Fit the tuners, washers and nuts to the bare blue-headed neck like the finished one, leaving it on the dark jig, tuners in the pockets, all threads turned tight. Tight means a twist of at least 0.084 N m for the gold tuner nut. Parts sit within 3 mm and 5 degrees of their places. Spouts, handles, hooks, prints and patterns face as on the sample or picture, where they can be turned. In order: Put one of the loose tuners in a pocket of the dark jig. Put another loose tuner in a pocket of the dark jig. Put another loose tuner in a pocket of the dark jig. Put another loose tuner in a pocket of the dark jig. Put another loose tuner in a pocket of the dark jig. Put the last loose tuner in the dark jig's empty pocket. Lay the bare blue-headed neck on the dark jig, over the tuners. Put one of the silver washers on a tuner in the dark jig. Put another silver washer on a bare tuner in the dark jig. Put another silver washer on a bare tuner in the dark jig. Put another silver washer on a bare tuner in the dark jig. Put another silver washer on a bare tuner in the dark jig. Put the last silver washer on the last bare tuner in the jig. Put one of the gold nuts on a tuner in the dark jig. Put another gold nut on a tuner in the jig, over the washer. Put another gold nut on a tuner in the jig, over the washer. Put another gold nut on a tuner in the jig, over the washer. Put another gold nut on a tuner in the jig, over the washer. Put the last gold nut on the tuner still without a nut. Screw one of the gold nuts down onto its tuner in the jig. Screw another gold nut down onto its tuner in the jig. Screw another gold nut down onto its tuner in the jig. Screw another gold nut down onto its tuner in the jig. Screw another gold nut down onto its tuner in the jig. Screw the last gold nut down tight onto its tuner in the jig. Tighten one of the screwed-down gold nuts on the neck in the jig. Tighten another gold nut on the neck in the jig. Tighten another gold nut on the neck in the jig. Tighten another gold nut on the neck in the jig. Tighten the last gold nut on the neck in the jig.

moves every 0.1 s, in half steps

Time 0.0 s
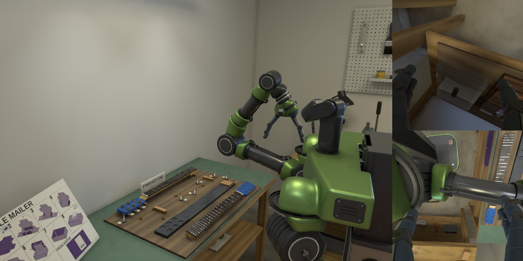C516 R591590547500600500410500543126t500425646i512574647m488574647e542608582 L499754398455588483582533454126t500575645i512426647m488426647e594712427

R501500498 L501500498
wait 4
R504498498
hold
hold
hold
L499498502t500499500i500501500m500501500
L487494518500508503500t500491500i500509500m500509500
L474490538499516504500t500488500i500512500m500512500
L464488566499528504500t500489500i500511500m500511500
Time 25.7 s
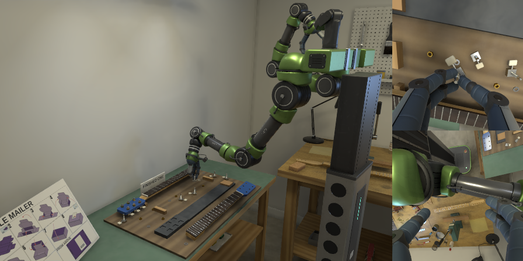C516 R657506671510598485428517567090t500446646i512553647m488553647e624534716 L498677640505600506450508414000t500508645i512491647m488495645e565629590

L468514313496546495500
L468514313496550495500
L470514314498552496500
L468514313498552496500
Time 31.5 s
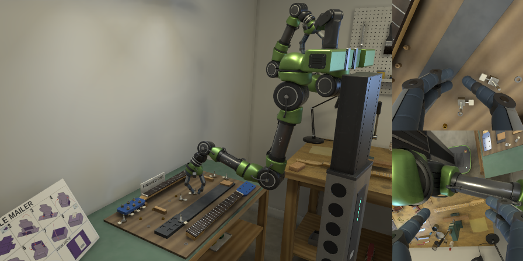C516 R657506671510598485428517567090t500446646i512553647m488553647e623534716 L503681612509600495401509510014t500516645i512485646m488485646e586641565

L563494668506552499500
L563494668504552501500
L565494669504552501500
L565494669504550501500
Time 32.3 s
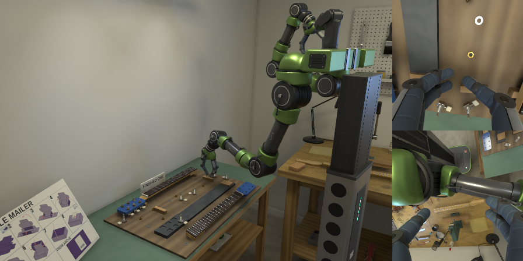C516 R657506671510598485428517567090t500446646i512553647m488553647e623534716 L523680666506600494420508560014t500516645i512485646m488485646e580636586

L562498659504536501500
L552506635503530500500
L542514602503522500500
L525514561503514500500
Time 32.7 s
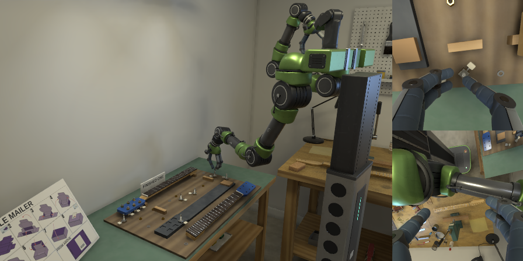C516 R657506672510598485428517567090t500446646i512553647m488553647e623534716 L531681688504600494432508573014t500516645i512485646m488485646e578629601

hold
L504502508
hold
hold
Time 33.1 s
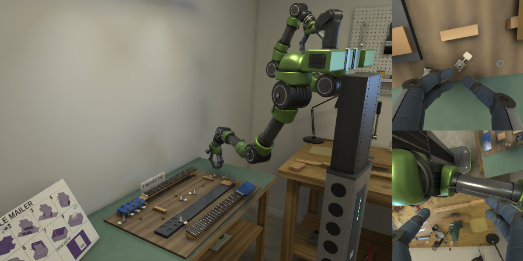C516 R657506671510598485428517567090t500446646i512553647m488553647e623534716 L533682692504600494435507575014t500516645i512485646m488485646e578627603

hold
hold
hold
L498498496
hold
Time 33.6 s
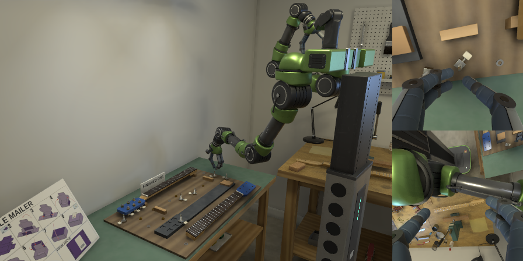C516 R657506671510598485428517567090t500446646i512553647m488553647e624534716 L533682693504600495435507575014t500516645i512485646m488485646e578627603

hold
hold
hold
L498516496
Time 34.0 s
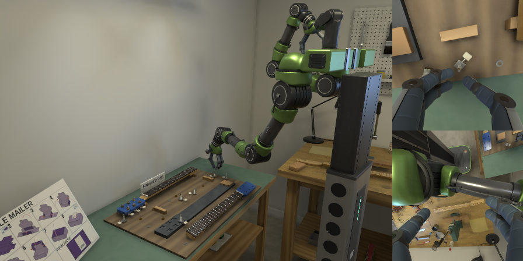C516 R657506671510598485428517567090t500446646i512553647m488553647e624534716 L533682692504600495434507575014t500516645i512485646m488485646e578627603

L498532496501500498500
L496546495
L498548496
L500540497
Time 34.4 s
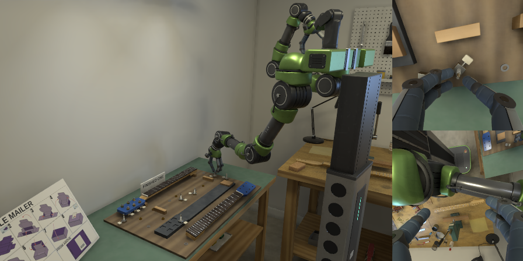C516 R657506671510598485428517567090t500446646i512553647m488553647e624534716 L532689692505600495435507575014t500516645i512485646m488485646e577627603

L501528496
L501516496
hold
hold
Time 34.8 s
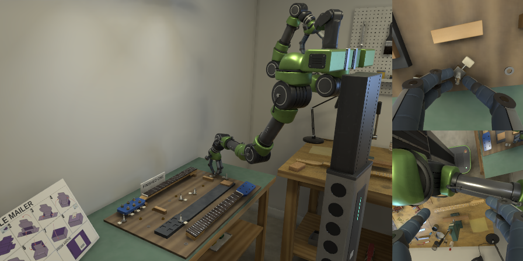C516 R657506671510598485428517567090t500446646i512553647m488553647e624534716 L532692692505600495435507575014t500516645i512485646m488485646e577627603

hold
Lt500496500i500504500m500503500
Li500505500m500504500
Lt500496500i500505500m500504500
Lt500496500i500505500m500504500
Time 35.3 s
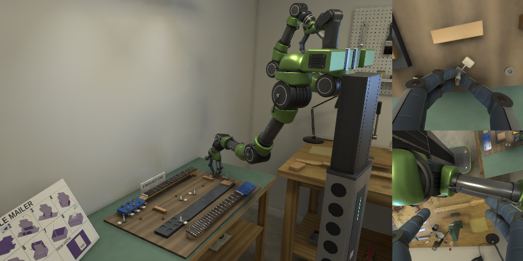C516 R657506671510598485428517567090t500446646i512553647m488553647e624534716 L532692692505600495435507575007t500513645i512489647m488488646e577627603

Lt500496500i500505500m500504500
Lt500495500i500505500m500504500
Lt500501500i500500499m500505500
Lt500499499i500502499m500499500
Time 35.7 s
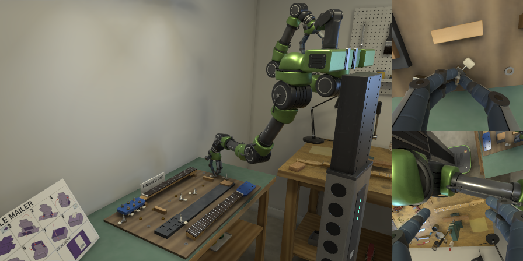C516 R657506671510598485428517567090t500446646i512553647m488553647e624534716 L532692692505600495435507575001t500510646i512492647m488493646e577627603

Lt500496498i500505498m500501499
Lt500493497i500506498m500502498
Lt500494498
hold
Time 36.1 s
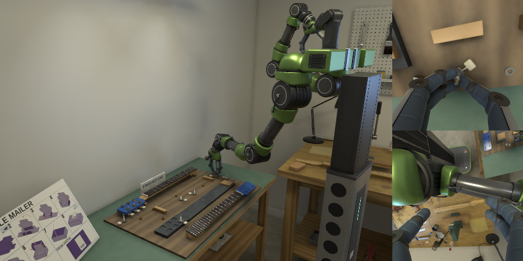C516 R657506671510598485428517567090t500446646i512553647m488553647e624534716 L532692692505600495435507575000t500508645i512492647m488495645e577627603

Lt500496499i500506498m500501500
hold
hold
hold
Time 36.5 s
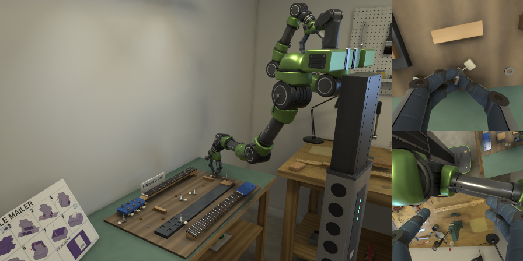C516 R657506671510598485428517567090t500446646i512553647m488553647e624534716 L532692692505600495435507575000t500508645i512492647m488495645e577627603

L501490498
L499480494500498500500
L492462477500490500500
L482448450500478500500
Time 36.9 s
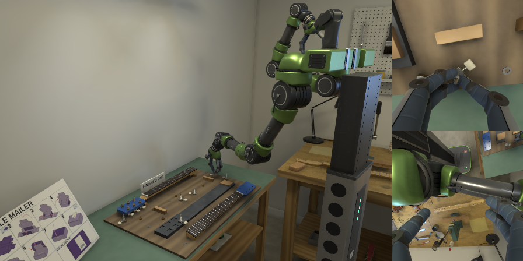C516 R657506672510598485428517567090t500446646i512553647m488553647e624534716 L532689691505600495433507574000t500508645i512492647m488495645e577628602

L464448407500460500500
L451456367500446500500
L441470337500432500500
L436478324501424498500
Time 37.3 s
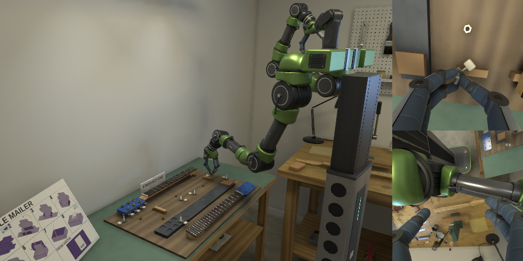C516 R657506671510598485428517567090t500446646i512553647m488553647e624534716 L524683671506600497414507551000t500508645i512492647m488495645e579634591

L434482320501416498500
L434484320500410497500
L434484320498406499500
L434484320498402499500
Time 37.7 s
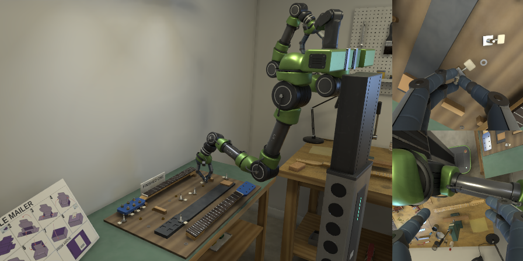C516 R657506671510598485428517567090t500446646i512553647m488553647e624534716 L514680644508600502400508506000t500508645i512492647m488495645e582638578

L434484320498400499500
L432484319498398499500
L432484319497398498500
L432484319497396498500t500497499i500507497
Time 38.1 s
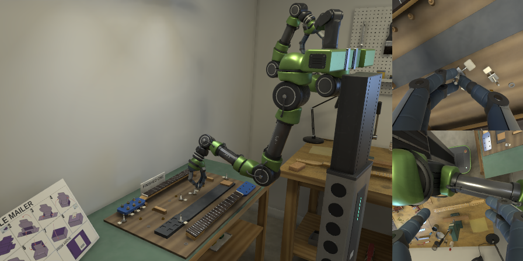C516 R657506671510598485428517567090t500446646i512553647m488553647e624534716 L503677616507600506412509453000t500508645i512492647m488495645e582640570

L434486320498398496500
L434486320498398496500
L434484320498402496500
L433484317497404498500
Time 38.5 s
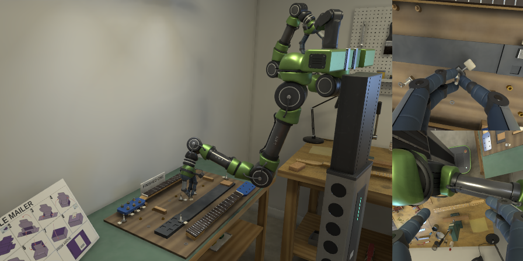C516 R657506671510598485428517567090t500446646i512553647m488553647e623534716 L492675588505599509449511414000t500509645i512492647m488495645e577639566

L432484319497408498500
L434490320497414498500
L436512327498420496500
L443540341498428496500
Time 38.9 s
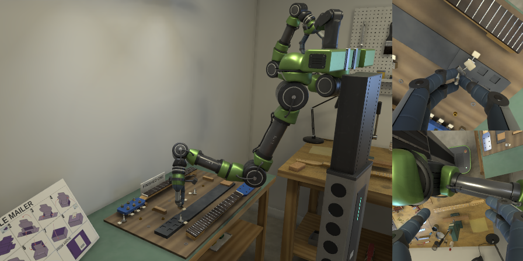C516 R657506671510598485428517567090t500446646i512553647m488553647e624534716 L482675561502599511494511401000t500509645i512492647m488495645e567637562

L461568384497440498500
L476580431497456498500
L492564470497472500500
hold
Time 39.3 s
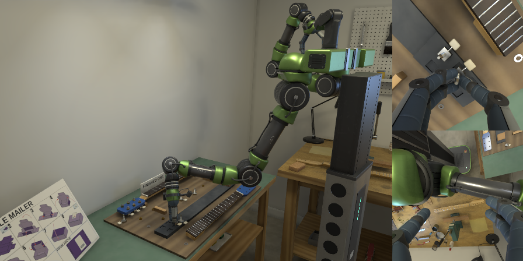C516 R657506671510598485428517567090t500446646i512553647m488553647e623534716 L478685549502599510517510402000t500509645i512492647m488496645e560634558

hold
hold
hold
hold
hold
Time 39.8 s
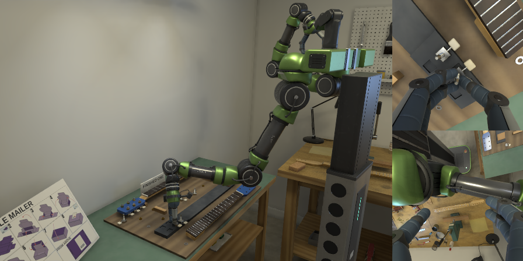C516 R657506671510598485428517567090t500446646i512553647m488553647e623534716 L478687549501600510519509402000t500509645i512492647m488496645e560634558

hold
hold
L502498501
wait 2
L504500501501500498500
L503502502501500496500
L505504504499500494500
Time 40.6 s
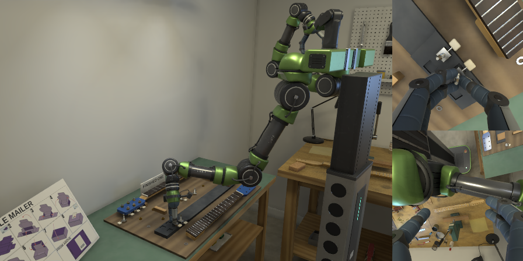C516 R657506671510598485428517567090t500446646i512553647m488553647e623534716 L478687549501600510519509402000t500509645i512492647m488496645e560634558

L503506502
L504508501
L503508500
L501506498
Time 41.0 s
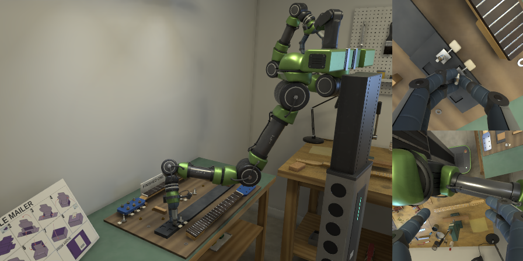C516 R657506671510598485428517567090t500446646i512553647m488553647e623534716 L478689550503600509519508402000t500509645i512492647m488496645e559634558

hold
hold
hold
hold
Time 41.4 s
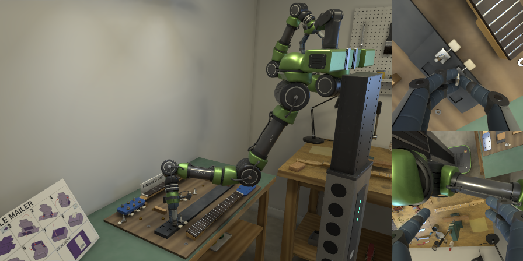C516 R657506671510598485428517567090t500446646i512553647m488553647e623534716 L478689549503600509519508402000t500509645i512492647m488496645e559634558

hold
L503500500
hold
L503502500
hold
L503504500
